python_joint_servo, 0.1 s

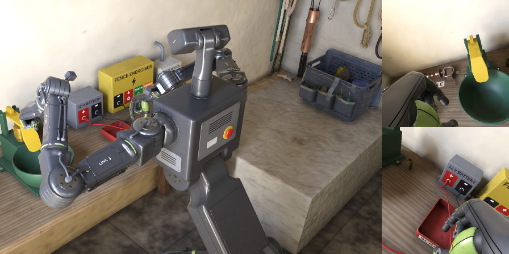R joints 82 48 -92 137 45 -76 93, 385 -81 141, -3 21 -98, 100 10 -1, 15, tips 15 26 124, 15 69 125, 6 43 74, -10 40 66, -21 39 60. L joints 95 97 -61 131 87 -88 57, 347 376 322, 5 -17 -98, -94 -35 1, 15, tips 15 -26 124, 15 -68 125, 6 -44 74, -10 -40 66, -21 -39 59. Torso joints 392. Base. Camera -778 1059 1181, 52 -66 -55, -75 -65 8
right.servo_j([1.437, 0.831, -1.599, 2.393, 0.785, -1.323, 1.629])
right.gripper.move(0.015)
right.move_thumb(0.015, 0.026, 0.124)
right.move_index(0.015, 0.069, 0.125)
right.move_middle(0.006, 0.043, 0.074)
right.move_ring(-0.010, 0.040, 0.066)
right.move_little(-0.021, 0.039, 0.060)
left.servo_j([1.660, 1.685, -1.060, 2.279, 1.523, -1.537, 1.001])
left.gripper.move(0.015)
left.move_thumb(0.015, -0.026, 0.124)
left.move_index(0.015, -0.068, 0.125)
left.move_middle(0.006, -0.044, 0.074)
left.move_ring(-0.010, -0.040, 0.066)
left.move_little(-0.021, -0.039, 0.059)
torso.move(0.392)
base.move(0.000, 0.000, 0.000)

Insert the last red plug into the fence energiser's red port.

right.servo_j([1.373, 0.674, -1.664, 2.365, 0.656, -1.346, 1.712])
right.gripper.move(0.014)
right.move_index(0.015, 0.068, 0.125)
right.move_little(-0.021, 0.039, 0.059)
left.move_thumb(0.016, -0.026, 0.124)
